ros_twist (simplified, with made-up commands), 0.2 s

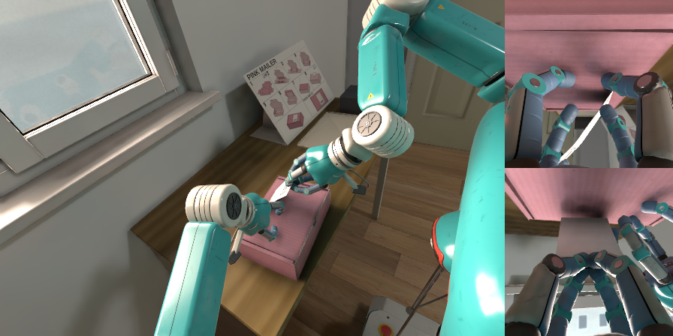R 433 9 897, 74 17 -66, 29 80 53, 0, tips 0 -7 123, 6 0 123, 0 7 123, -6 0 123. L 467 79 831, 7 -58 -81, 65 65 -40, 38, tips 0 25 122, 27 0 123, 0 -26 123, -26 0 123. Base. Camera 205 341 1273, 57 -55 -61, -78 -59 -20

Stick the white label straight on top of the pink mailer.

right_twist: {linear: {x: 0.005, y: -0.001, z: 0.014}, angular: {x: -0.01, y: 0.04, z: 0.04}}
right_gripper: {position: 0.000}
right_thumb: {thumb_x: 0.000, thumb_y: 0.000, thumb_z: 0.000}
right_index: {index_x: -0.005, index_y: 0.000, index_z: -0.006}
right_middle: {middle_x: 0.000, middle_y: 0.000, middle_z: 0.000}
right_ring: {ring_x: 0.000, ring_y: 0.000, ring_z: -0.005}
left_twist: {linear: {x: 0.000, y: 0.000, z: 0.000}, angular: {x: 0.00, y: 0.00, z: 0.00}}
left_gripper: {position: 0.054}
left_thumb: {thumb_x: 0.000, thumb_y: 0.000, thumb_z: 0.000}
left_index: {index_x: 0.000, index_y: 0.000, index_z: 0.000}
left_middle: {middle_x: 0.000, middle_y: 0.000, middle_z: 0.000}
left_ring: {ring_x: 0.000, ring_y: 0.000, ring_z: 0.000}
cmd_vel: {linear: {x: 0.000, y: 0.000}, angular: {z: 0.00}}
